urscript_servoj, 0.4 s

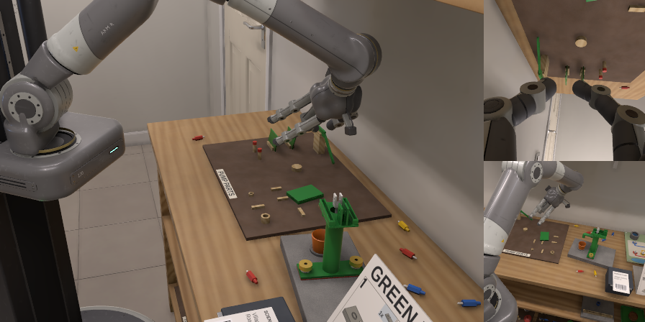R joints -19 43 -3 78 17 87 121, 601 349 186, -29 56 -78, -85 -53 -7, 19, tips 0 -22 176, 30 124 158, 0 20 178, -30 123 158. Torso joints 740. Camera 818 -793 675, -31 83 -46, 94 35 0
servoj([-0.3390, 0.7425, -0.0545, 1.3537, 0.2899, 1.5262, 2.1046])
rq_move(224)
set_thumb([0.000, -0.022, 0.176])
set_index([0.030, 0.124, 0.158])
set_middle([0.000, 0.020, 0.178])
set_ring([-0.030, 0.123, 0.158])
set_torso([0.740])

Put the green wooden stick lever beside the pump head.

servoj([-0.5425, 0.8579, -0.0708, 1.1702, 0.2435, 1.5126, 2.3184])
rq_move(223)
set_index([0.030, 0.125, 0.157])
set_middle([0.000, 0.021, 0.178])
set_ring([-0.030, 0.125, 0.157])
